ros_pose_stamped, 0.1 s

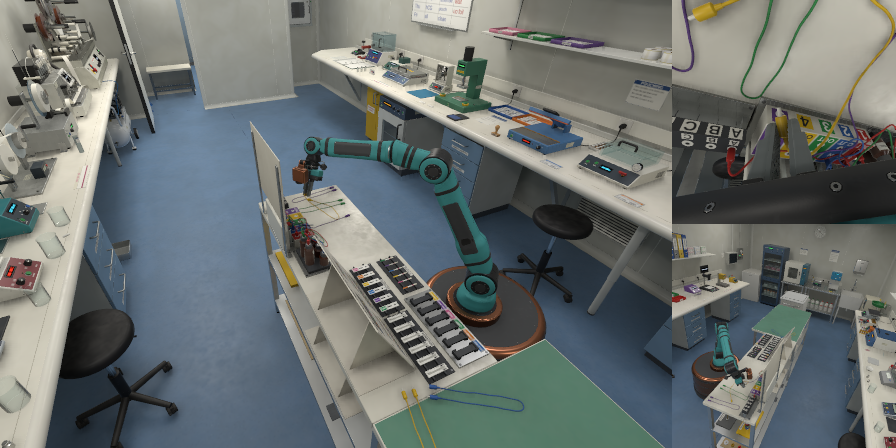R 737 -527 109, 31 27 -91, -65 76 1, 11. Camera 1104 882 981, -28 -76 -59, -94 35 -1
pose: {position: {x: 0.7372, y: -0.5274, z: 0.1088}, orientation: {x: -0.336, y: 0.918, z: 0.075, w: 0.195}}
gripper: {position: 0.0106}

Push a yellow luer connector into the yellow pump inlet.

pose: {position: {x: 0.7420, y: -0.5103, z: 0.1182}, orientation: {x: -0.181, y: 0.940, z: 0.054, w: 0.285}}
gripper: {position: 0.0000}
